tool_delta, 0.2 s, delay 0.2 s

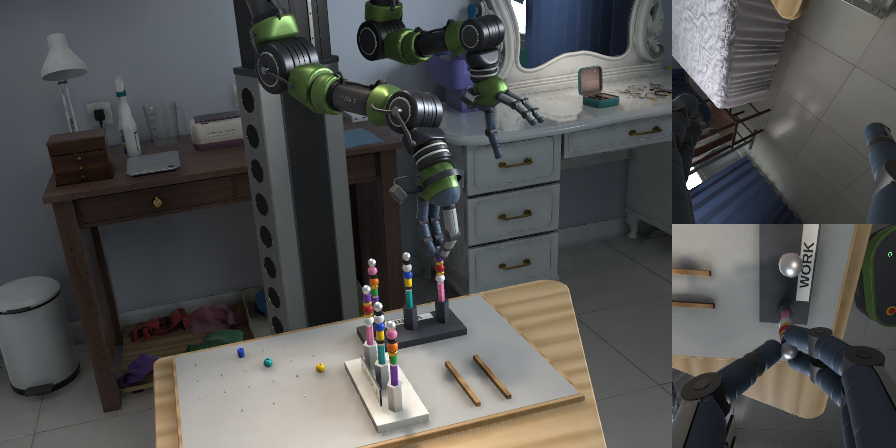R 136 500 1118, 0 100 1, -40 -1 92, 2, tips 0 -10 145, 12 9 147, -12 10 147. L 358 424 1516, 38 76 -53, -40 65 64, 126, tips 0 75 145, 12 -74 147, -12 -74 147. Base. Camera 670, -3 37 93, 100 9 0

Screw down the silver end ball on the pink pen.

R501501501500500608498t500504498i500497499m500497499 L500500500500500500500 B500500500
